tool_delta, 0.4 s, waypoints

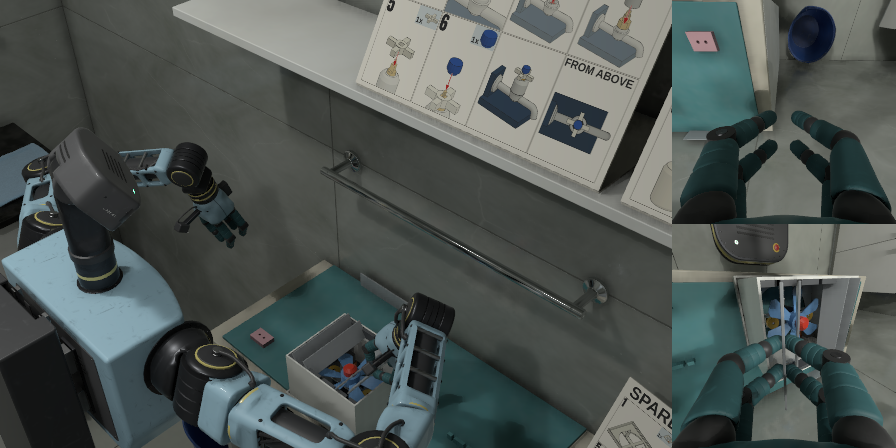R 31 1102 1049, -30 86 41, -59 -51 63, 0, tips 18 -7 130, 19 6 131, -19 7 131, -19 -6 131. L -273 1084 1421, 24 94 23, -68 0 73, 14, tips 19 15 131, 19 -15 131, -19 -15 131, -19 15 131. Camera 1264, -3 60 80, 100 5 0

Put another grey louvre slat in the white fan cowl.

R502496509498499500500t500514493i500478487m500478487r500522487 L500501500500500500501t500501500i500500500m500499500r500500500
